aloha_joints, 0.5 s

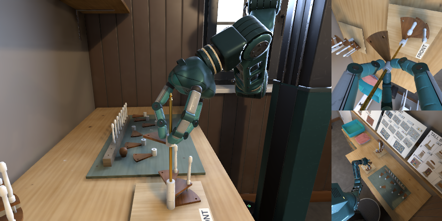R joints -60 32 93 -50 -86 -103, 452 432 184, 40 32 -86, -88 40 -26, 15, tips 0 -13 152, 15 8 152, -15 9 152. Torso joints 721. Base. Camera 473 779 337, -3 -96 -28, -100 3 -1
[-1.056, 0.551, 1.626, -0.869, -1.504, -1.804, 0.10, 0.000, -0.013, 0.152, 0.015, 0.008, 0.152, -0.015, 0.009, 0.152, 0.721, 0.000, 0.000, 0.000]

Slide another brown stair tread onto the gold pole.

[-1.099, 0.550, 1.352, -1.000, -1.512, -1.455, 0.00, 0.000, -0.011, 0.151, 0.010, 0.009, 0.151, -0.010, 0.004, 0.150, 0.721, 0.000, 0.000, 0.000]
